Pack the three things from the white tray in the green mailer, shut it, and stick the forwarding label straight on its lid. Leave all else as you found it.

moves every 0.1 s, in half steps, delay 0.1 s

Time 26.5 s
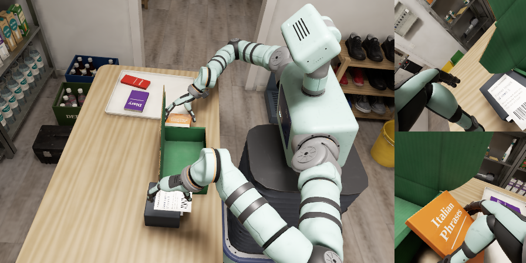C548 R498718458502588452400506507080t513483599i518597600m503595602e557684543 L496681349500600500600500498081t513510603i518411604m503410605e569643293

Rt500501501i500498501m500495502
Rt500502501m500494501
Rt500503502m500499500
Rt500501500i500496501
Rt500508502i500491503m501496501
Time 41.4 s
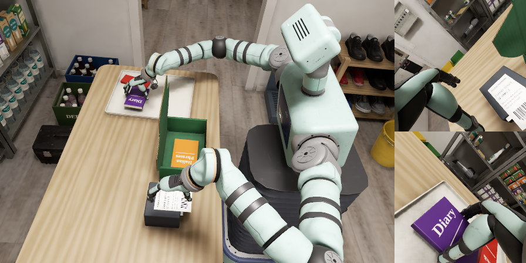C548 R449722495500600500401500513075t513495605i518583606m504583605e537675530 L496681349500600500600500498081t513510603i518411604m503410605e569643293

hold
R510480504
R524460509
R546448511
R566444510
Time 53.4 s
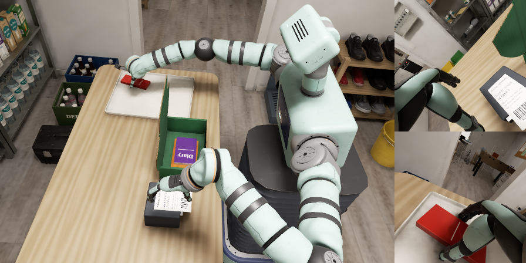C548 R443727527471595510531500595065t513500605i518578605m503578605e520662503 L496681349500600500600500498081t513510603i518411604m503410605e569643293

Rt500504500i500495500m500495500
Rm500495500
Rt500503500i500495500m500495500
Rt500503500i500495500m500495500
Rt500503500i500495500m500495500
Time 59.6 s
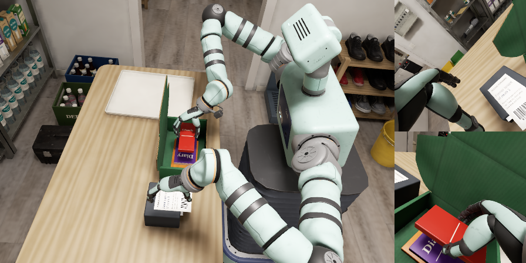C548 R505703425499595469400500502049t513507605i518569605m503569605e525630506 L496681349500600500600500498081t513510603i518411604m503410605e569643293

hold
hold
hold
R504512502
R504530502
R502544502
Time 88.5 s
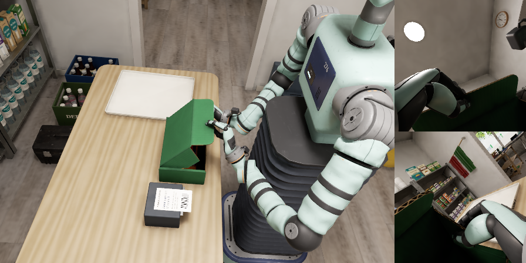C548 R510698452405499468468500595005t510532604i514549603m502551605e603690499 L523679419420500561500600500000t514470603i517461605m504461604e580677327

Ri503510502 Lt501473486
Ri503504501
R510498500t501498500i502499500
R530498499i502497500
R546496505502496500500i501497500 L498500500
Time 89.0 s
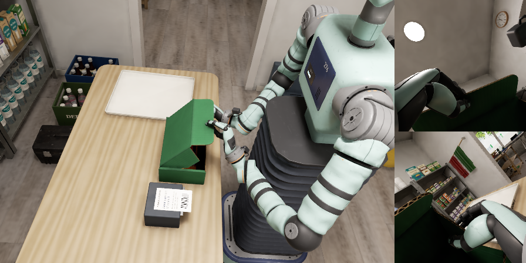C548 R511698452405500468468500595022t512523605i517559605m503557606e603690500 L523679419420500561500600500000t514470603i517461605m504461604e580677327

R547494517506490502500
R533492531512482504500
R509490544518474505500e491464594
R490490552520470507500e471452603
R484490550520470507500
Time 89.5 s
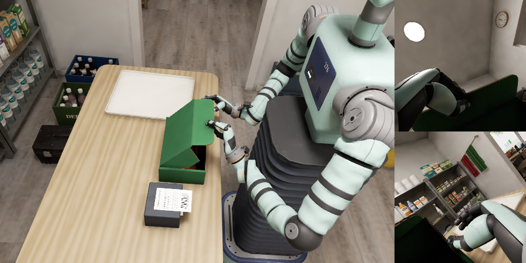C548 R519696461413502450451487586022t513522604i518556605m503557606e607683520 L523679419420500561500600500000t514470603i517461605m504461604e580677327

R487490538516476504500
R494494516508488502500 Lt501473487m501512492
hold
hold
hold
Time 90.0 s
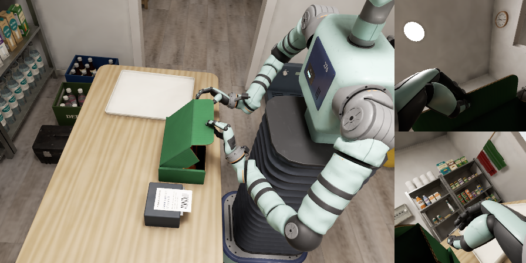C548 R518695465419504441442480579022t513522604i518556605m503557606e604677529 L523679419420500561500600500000t513471603i517461604m504462604e580677327

hold
hold
R498498498
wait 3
R490494512508486502500t500505500i500496500m500494500
R477490521518474505500
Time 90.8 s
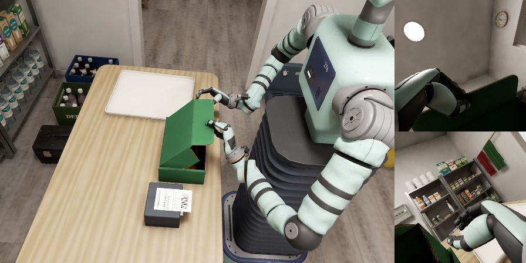C548 R517695465419504441442480579022t513522604i518556605m503557606e604677529 L523679419420500561500600500000t513471603i517461604m504462604e580677327

R469490521522470505500i500496500m500494500
R468490515522468505500t500504500i500496500m500494499
R466490511520468507500t500504500i500496500m500494499
R466490509520468507500t500504500i500496500m500494500
R466490509522468505500t500504500i500495500m500495500
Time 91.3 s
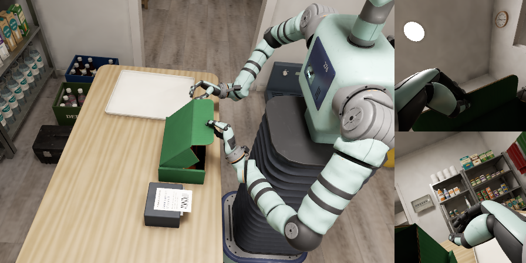C548 R510694469438512423425464555008t513528604i518551605m503548605e593664540 L523679419420500561500600500000t513471603i517461604m504462604e580677327

R466490509522468505500t500504500i500495500m500495500
R464490507522468505500t500504500i500495500
R464490507522470505500t500505500i500495500m500498500
R466488505520470505500t500503499i500498499
R466490499520468507500t501514495i499491496m501495498
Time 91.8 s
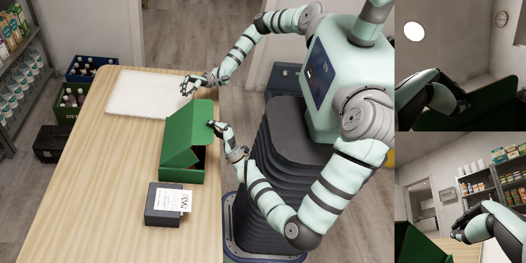C548 R501692471462527411415452522000t513534605i518544606m503542605e580651544 L523679419420500561500600500000t513471603i517461604m504462604e580677327

R468492491522468507500t503526487i498483491m501491495
R469494479522470505500t502519492i499487495m500494497
R471498463522470505500t501509496i499493497m500498498
R474504449522468505500t500499500i499499500m499501500
R476506439522468505500
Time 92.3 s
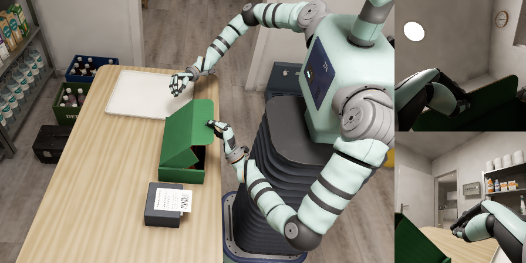C548 R492692465490545411418446482000t512538603i519542605m504540604e560640537 L523679419420500560500600500000t513471603i517461604m504462604e580677327

R476506433522470507500
R478506429520470507500
R478508429522468505500
R480510429522470505500
R482512429520472507500t500502499
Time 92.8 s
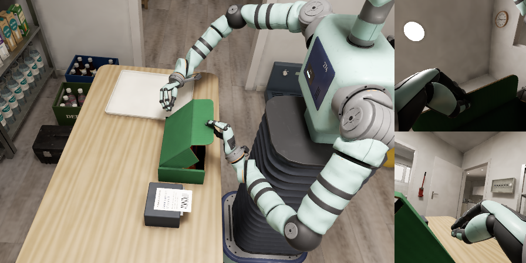C548 R487695449511560421430448452000t512536604i518544606m503541605e546637523 L523679419420500560500600500000t513471603i517461604m504462604e580677327

R492516440516478504500
R501518452510486502500m500499500
R507520460508490502500
R507518464506494502500 L500500500
R507516468504494502500 L500506500500498500500
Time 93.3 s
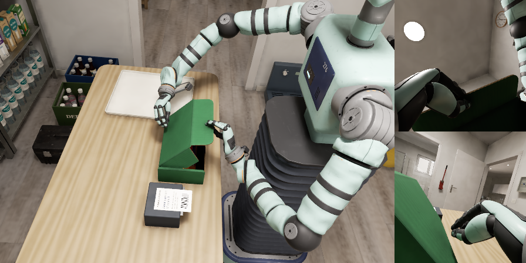C548 R485701434522570432442453433000t512536604i518543606m503541605e538638505 L523679419420500561500600500000t513471603i517461604m504462604e580677327

R509516472504494502500 L498510500
R504508484 L494510500500498508500
R502502496502498500500t501506498i499494498m500498499 L490510500500498516500
R502500498t503518491i498486493m501493496 L484512500501498524500t500473487i497523486m501512492
Rt505528482i498478487m501489493 L480514501501500526500
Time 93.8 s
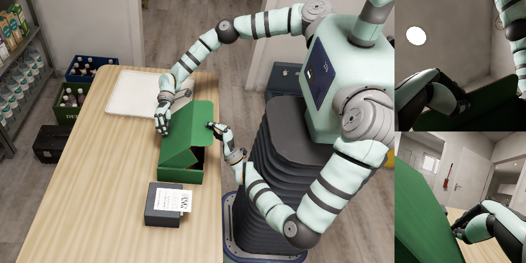C548 R486704428524572435446455429000t512538603i518544606m503541605e537640500 L523681419420495560494600500000t513471603i517461604m504462604e580678329

R502498498t505524485i498481489m501489494 L480514501500500516500
Rt504519489i498485492m500490495 L482512501
R506498502t503514493i499489494m500492496 L482512501
Rt502510496i500491496m499494497 L482514499t502471486i498519488
R506498500t502505499i501493498m498495498 L482514499
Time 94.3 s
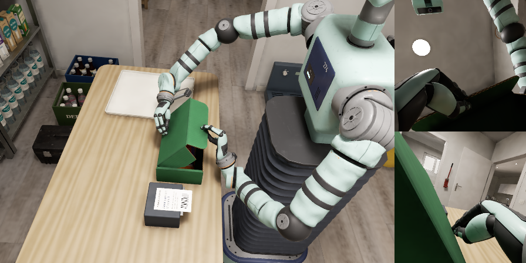C548 R486703428524572435446455429000t511541602i516542605m505541605e537639500 L519685419421484560481598501000t512472604i517464603m504461604e577680335

R506498500i501493497 L480516501
Rt502500500i499495498m501497499 Lm501515490
Ri499495498 L490506500
hold
hold
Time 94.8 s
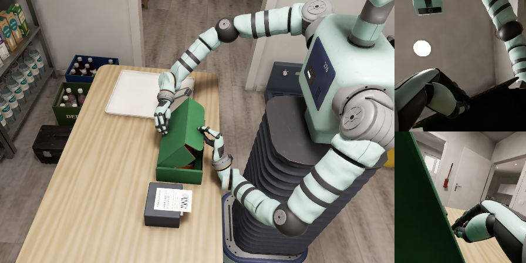C548 R486703428524572435446455429000t511541602i518544605m503541606e537639500 L517687419421483559479598501000t510472604i517463604m504457605e576680338

R500496500500502500500 L486508502498502484500t504478491i498515491m501513493
R496490502 L480512501499504472500t501492498i500505498m500505498e490490486
R500488502 L486514502497502464500t501500500i500499500m500501500e497488478
R510490500 L494516502495500460500t501501500m500501499
R514490500 L502520502495500458500t502500499i499499500m501502498
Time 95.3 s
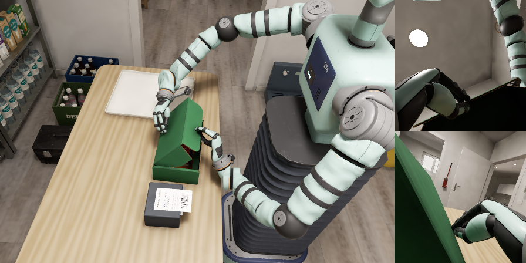C548 R485701429523572435445455430000t511541602i518544606m503541606e537638501 L515689419421494561494600501005t508474604i518462604m503452606e575679335

R516490500 L508524502497500458500t502499499i500497501m501504498
R518490501 L512524502497500460500t503500499i500488502m501501497
R516492500e500490510 L514522502497500460500t504505500i500480503m500495498
R514496502t502503500m500498499e500492508 L514518500499500462500t503513500i500474502m499489498
R514498500t502504499i499494497m501498498e502498508 L516516498499500462500t502515500i500480500m499484498
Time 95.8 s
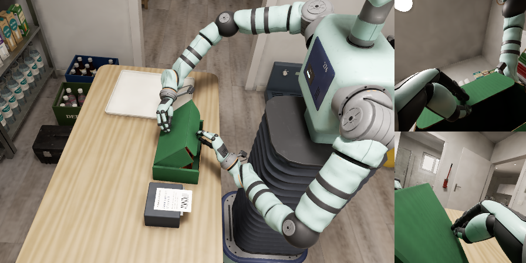C548 R488699428523572435445455430000t512540602i518543605m503540605e537635505 L518696419424525560530595499015t511479604i517456605m504446605e581679329

R516500498t502504499i499493497e504500508 L516516498499500464500t501510500i501484499m498483497
R520502499t502505498i499492497m501497498e504502508 L516518498499500468500t500503500m498486498
R522504499t502500500i499495498 L514518498499500472500m498489500
R520506499 L514520498499500476500i500498500
R520510499502498510500 L512524498499500480500m499496502
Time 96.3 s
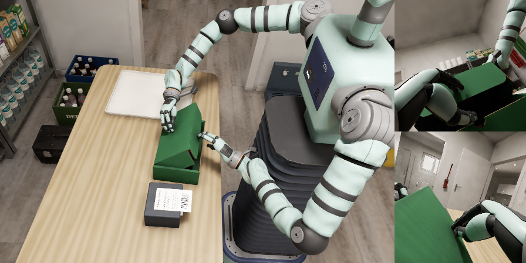C548 R492700428523572435445455430000t512542602i519544605m504542605e538635508 L523703419437549560560580498049t513491604i518432605m503427602e585678325

R520510499503494518500i499495498 L510524500498500484500m500498502
R520512499503492520500 L508522500498500488500m500499502
R520512499503492520500 L508520500498500490500m500500502
R518514499503492520500 L508516500500500492500m500499502
R518514499503492520500 L508510500500500494500m500499502
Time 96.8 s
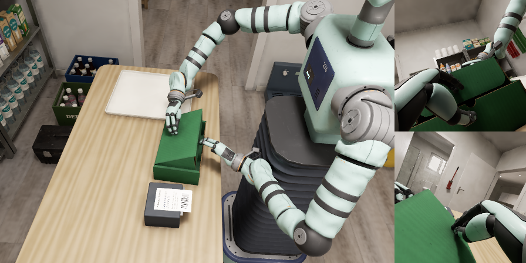C548 R495702428515577438455449427000t512541602i518544605m504543606e539637511 L525709419443557560569572497048t512491604i518431605m503429604e587678325

R518516499505492520500 L508506502m500498502e494498500
R516516496505492518500 L508504502
R512514498 L504500500m500496501
hold
Lm500495500
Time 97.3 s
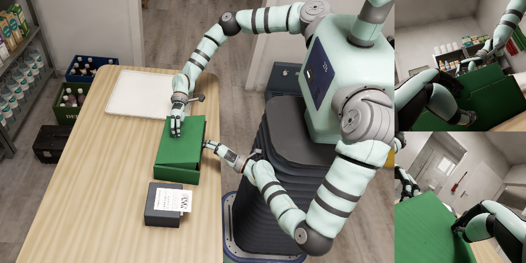C548 R497705428506580441468445423000t512541602i518544605m504543605e541639512 L528712419445558560571570497046t512491604i518431605m503433606e587679325

Lt500499500
R508502500 Lt500497500i500503500m500502500
R514492502500506498500 L500496500t500494500i500505500m500505500
R522480505500512494500 Li500505500
R540474503498510496500m500496499 L502496500t500495500i500505500
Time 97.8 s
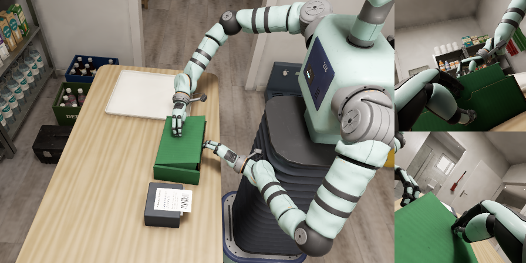C548 R499704428505580441465446424000t512540602i518544605m504541605e542639514 L528712419445558560571570497040t512487604i518434605m503436606e587679325

R558478500t501502499i499494498m500498499 L504494500i500502500m500502499
R560490496502498506500t502504499i499493498 L506490494t501487498i500508499m500505498
R552502494504494512500t502505498i499493497m500497498 L506486484t500501500i500501500m500501499
R536518495506494516500t502506498i499492497 L509478466t501491499i500507499m500503500
R522532497506494516500t502503499i499494497m500496498 L510472446498498500500t500504501i500497501m500498501
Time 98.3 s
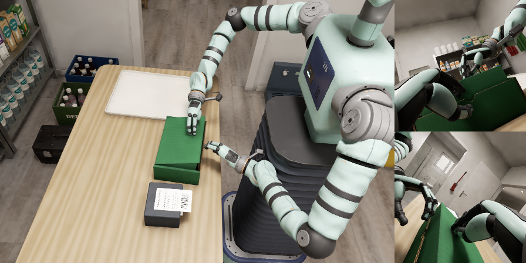C548 R512703428499582443469445422000t512541602i518543605m503542605e549641524 L529709415445558560571570497027t513480604i518441605m503440604e588676321

R514534496504494512500t502501500i499496499 L500480426492492500500t500503501
R510530496502496508500i499496498m501496499 L493492412488488502500
R506520498m501497499 L489498406486486502500
R504510500i499495498 L487500406486484500500
R502498502 L487500406486484500500
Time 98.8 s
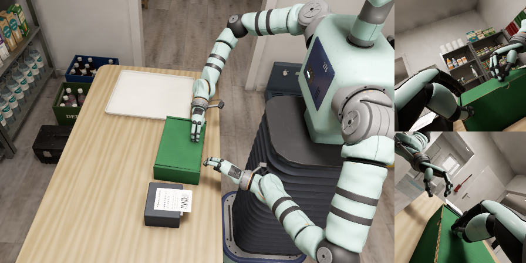C548 R514709427495582444475444421000t512540603i518543605m504541605e551646523 L527707393440564548571570497031t513483605i518438606m503439605e593667309

R500486504502500500500 L487502406484484502500
R494464512t501499501i499497499m500498499 L489502412484484502500
R487446524t501498500m500500499 L490500420488486500500e505460472
R468450549i500497499 L492498438490490500500
R452462573i500497499 L495498458492492500500
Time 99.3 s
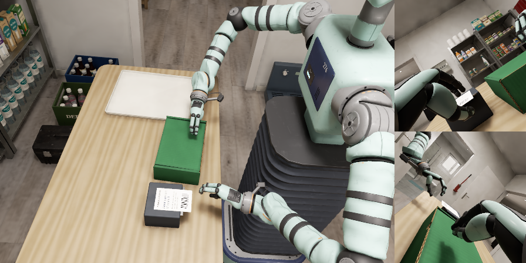C548 R512702432495583445475445420000t512539603i518544606m503541605e550640526 L524708369435569532572569498032t513483605i518438606m503439605e596655299

R448468578 L499498480
R450474572t500499500 L500498496
R460480557i500498499m499500500
R475484539
R489490520t500499500
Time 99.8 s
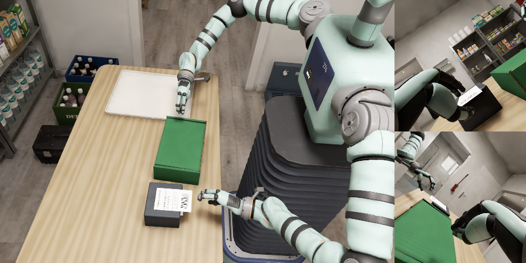C548 R498695451495583444475445420000t512539602i519543605m503541605e549628530 L523708365434570528572569498032t513483605i518438606m503439605e597652297

hold
R502498500t500498500
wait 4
R504496500
hold
Rm501499500
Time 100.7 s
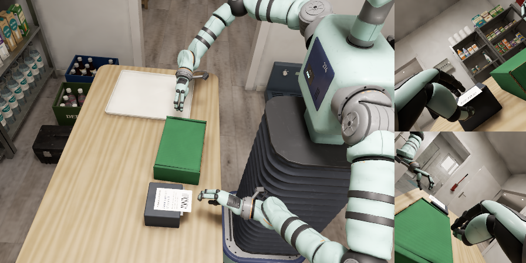C548 R498695451495583444475445420000t511538602i519543605m503541605e549628530 L523708365434570528572569498032t513483605i518438606m503439605e597652297

hold
hold
L492504500500500512500
L482512501501500526500
L478518501501498532500
L474518501501500532500
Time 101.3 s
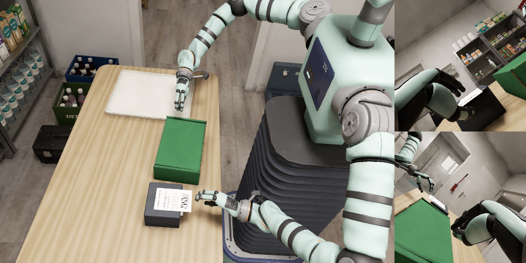C548 R498695451495583444475445420000t512538602i519543605m503541605e549628531 L520710365426561528563578498032t513483605i518438606m503439605e597656300

L470512501501500524500
L466506503500500514500
L466502503
Ri500499500 L470500501
L482498501
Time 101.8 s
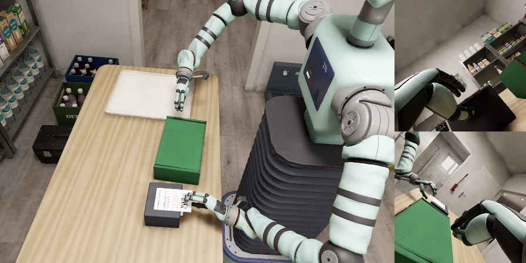C548 R498695451495583444475445420000t512538602i519543605m503541605e549628531 L510712365417548529550587498032t513483605i518438606m503439605e593665307

hold
hold
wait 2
Lt500496500i500504500m500503500
L502496500t500494500i500506500m500505500
Li500506500
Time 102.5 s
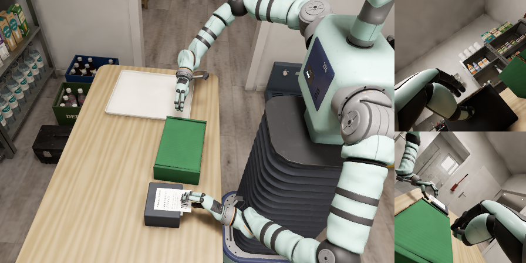C548 R498695451495583444475445420000t512538602i519543606m503541605e549628531 L509713365417549528550586498029t513481605i518440606m503440605e592665308

Lt500495500i500507500m500505500
Lt500495500i500507500m500505500
Li500507500m500505500
Lt500495500i500507500m500505500
Lt500495500i500507500m500505500
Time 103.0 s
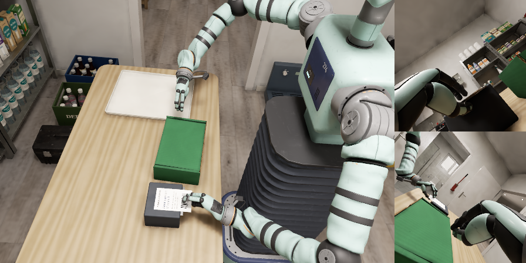C548 R498695451495583444475445420000t512538602i519543606m503541605e549628531 L509713365417549528550586498013t513474605i518450606m503448605e592665307

Lt500495500i500507499m500505500
Lt500495500i500506499m500505500
Lt500495500i500503499m500505500
Lt500494500m500501500
Ri499498499 Lt500496499i500503499m500502499
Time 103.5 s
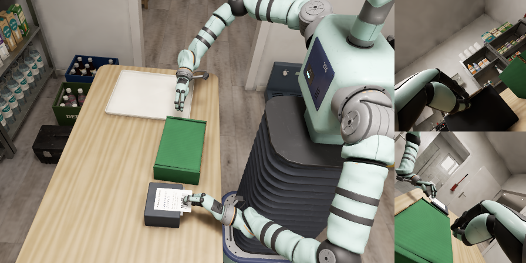C548 R498694451495583444475445420000t512538602i519543606m503541605e549628531 L509712365417548528550587498003t513469605i518455606m503452607e592665307

R502498500 Lt501485494i499512495m500507496
Lt503474486i498521490m501512494
Lt505467480i497526485m501515492
L500498500t504470482
L498486500i497526485
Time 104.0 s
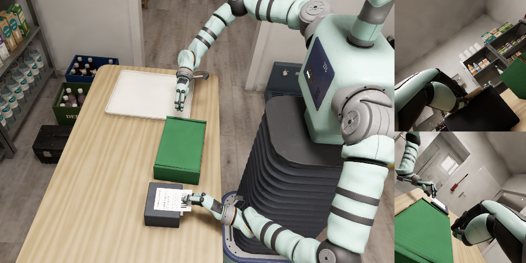C548 R498695451495583444475445420000t512537602i519543605m503541605e549628531 L509712365417548529550587498000t513464603i518456606m505453606e592665307

L492472500
Ri500499500 L488462500m499511494
L488454500i497524486m499510494
L490452502t504478488i498520489m499508495e488474486
L490450502t503481491i498518491m498508496
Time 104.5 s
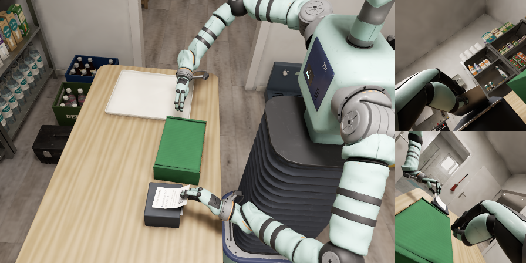C548 R498695451495583444475445420000t512537602i519543606m503541605e549628531 L505702365417549528550586498000t513463603i518457605m506455605e590660304

L490442500
L492436502t504481491
L493436518
L495444538
L498468562502502502500
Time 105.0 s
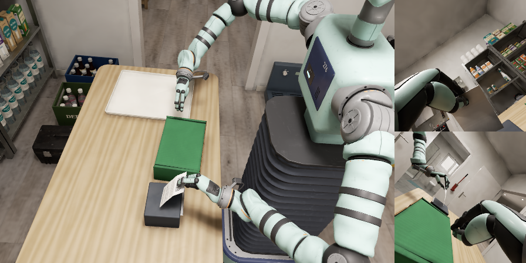C548 R498695451495583444475445420000t512537602i519543606m503541605e549628530 L503688368417549528550586498000t512464603i517457605m502455605e589654300

L501488582500504502500
Ri499498499 L503496592500504500500
L503498592500504500500e468546551
L503498590500506500500
L503498590t505477488i498520489m502508495
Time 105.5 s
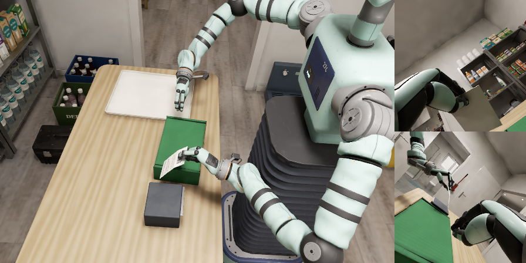C548 R498695451495583444475445420000t512537602i518543605m503541605e549628530 L503686391418548531550587497000t512464603i517457605m502455605e583665311

L503498590500504500500t506475485i498523487m502509494
L503498590500504500500t506472483i498525485m502511493
L503498588500506500500
L503498582
L504498562
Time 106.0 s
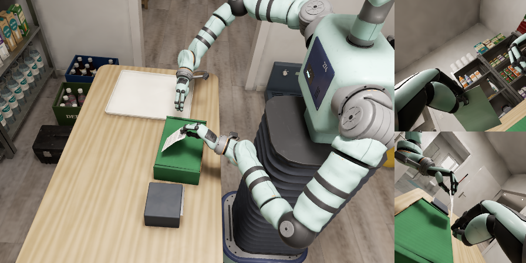C548 R498695452495583444475445420000t512537602i518543605m503541605e549627530 L503686418419548534550587495000t513463603i518458605m507455605e576678332

Rt500499500i500499500 L505498542500502500500
L503498520t505475486i498523487
Lt504482491i498518490m497509495
Lt505482491
Ri500498499 L502496498
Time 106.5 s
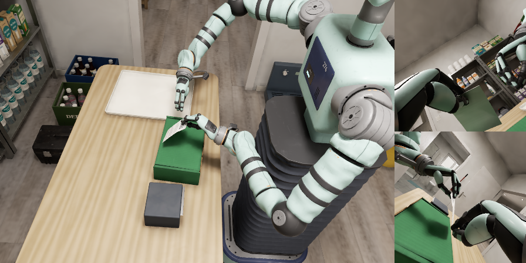C548 R498695452495583444475445420000t512537602i518543606m503541605e549627531 L503686424420548535550587494000t512464603i518458605m505455605e575680337

R502498496 L502498498502500500500t505481491i498518491m500507496
R500502484 L502506500512494498500
R497508468 L502516500520488497500
R495512454500502500500 L504526500520490497500
R496516446 L508534498516492498500
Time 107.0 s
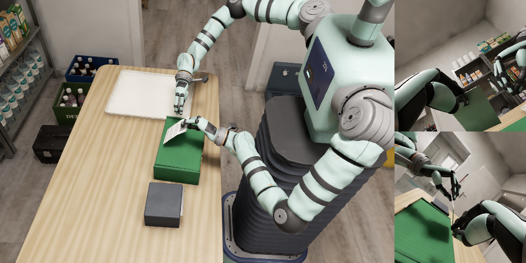C548 R497696447495583444475445420000t512537602i519543605m503541605e548629528 L503689424419546535551586506000t512464603i517458605m503456605e577682340

R498518444500502502500 L518538497
R500518446 L526538495
R505518452 L528538495
R509518456 L524538497e510504502
R509520458 L520536499e506504504
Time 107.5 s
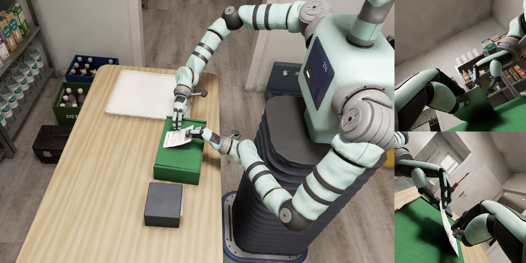C548 R497703431494583444474445421000t512537602i519543605m503541605e544638518 L509701424418545535551585511000t512464603i517458605m503456605e583685343

R509520460 L516532498e506504506
R507520472 L510518498
R506520486
R506520494
R502516498
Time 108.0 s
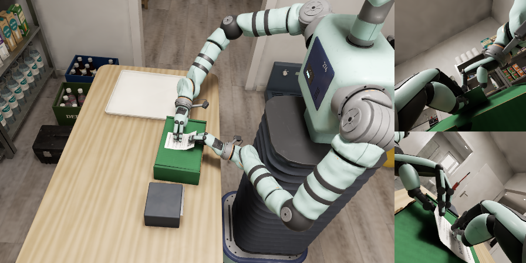C548 R498709425494583444474445421000t512537601i519543605m503541605e543643513 L511706423418545535551585511000t512464603i517458605m503456604e584685344

R502512498t500502500i499496499m500497499 Lt505479490i498519490
R502510498 Lt506476487i498521488m501508495
Rt501502501 Lt507473485i498523487m501509495
Lt507471483i497524485m501510494
Rt501501500 Lt505478489i498518490m500508496
